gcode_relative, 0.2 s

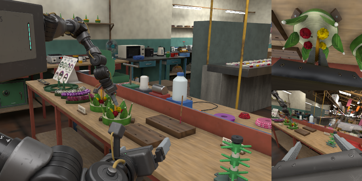R 641 -184 1123, 11 99 -7, 93 -8 36, 110. L 259 653 975, 32 25 -91, -63 78 -1, 11. Camera 771 -732 1397, -26 94 -23, 96 27 1

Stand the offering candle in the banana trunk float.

T2 G91 G1 X0.0 Y-0.1 Z-7.5 A0.0 B0.0 C0.0 S8.3
